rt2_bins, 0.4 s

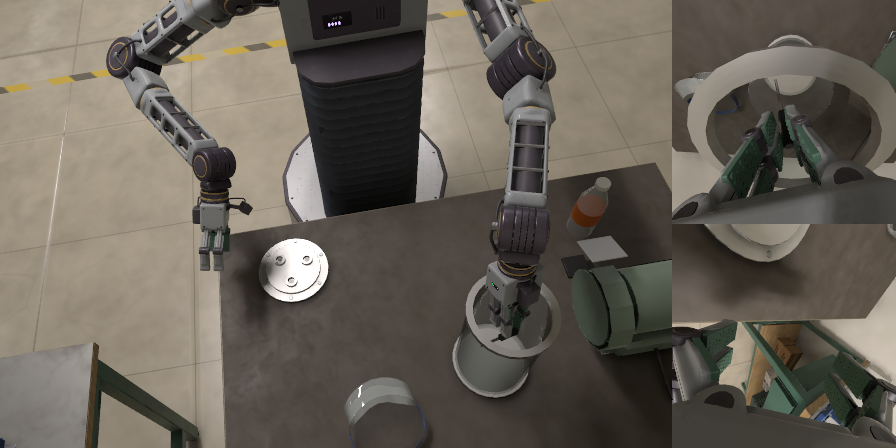R 529 -422 130, 63 -21 -75, 77 1 64, 112. L 838 159 266, 30 -4 -95, -30 95 -13, 15. Camera 1191 -125 1294, -52 0 -86, 14 99 -9

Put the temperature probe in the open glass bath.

0 128 128 128 128 128 128 0 131 128 99 128 133 128 255
